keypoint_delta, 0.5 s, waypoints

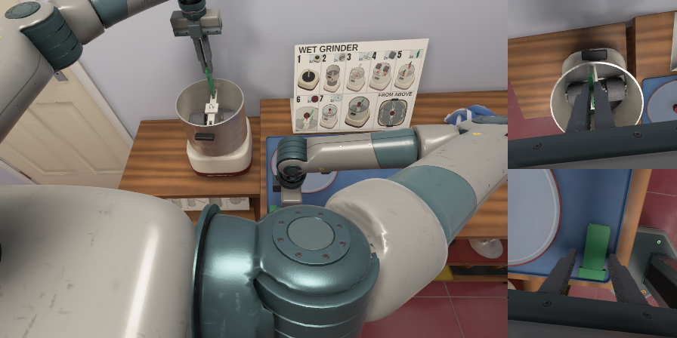R 57 724 335, 0 100 0, -3 0 -100, 56. L -178 510 723, -1 100 0, 100 1 0, 7. Base. Camera 767, -5 83 55, 100 6 0

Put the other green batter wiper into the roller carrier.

R499526501501500499501500499 L500514500493500500506500500 B500500500
